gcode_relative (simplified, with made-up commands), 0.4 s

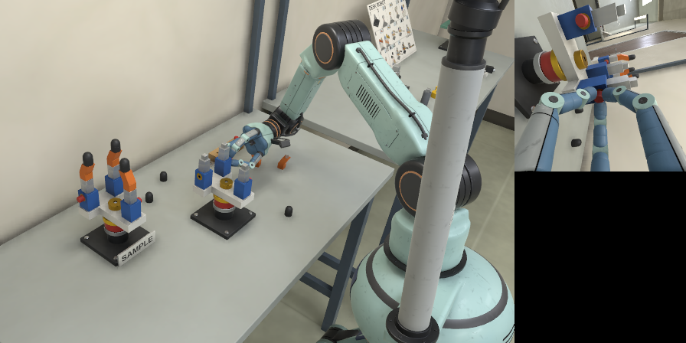R 452 9 936, 3 100 -7, 71 2 71, 8, tips 0 -14 145, 9 6 145, -10 6 145. Base. Camera -138 848 1609, 43 -70 -57, -81 -58 11

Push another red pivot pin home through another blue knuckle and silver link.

G91 G1 X0.0 Y0.0 Z0.0 A0.0 B0.0 C0.0 S16.0
M100 (thumb) 0.0 -10.3 3.7
M100 (index) 10.3 6.6 4.2
M100 (middle) -10.7 7.5 4.6
